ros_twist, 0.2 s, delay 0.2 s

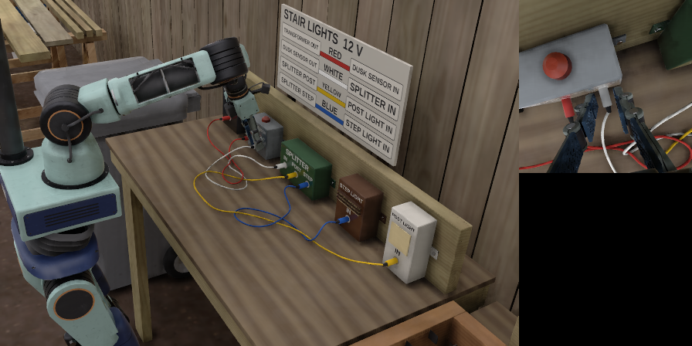R 624 205 905, 35 1 -94, -3 -100 -2, 28. Base. Camera -215 -1240 1778, 44 74 -51, 87 -49 3

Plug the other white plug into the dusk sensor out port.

twist: {linear: {x: -0.087, y: 0.002, z: 0.111}, angular: {x: 0.00, y: 0.00, z: 0.00}}
gripper: {position: 0.028}
cmd_vel: {linear: {x: 0.000, y: 0.000}, angular: {z: 0.00}}
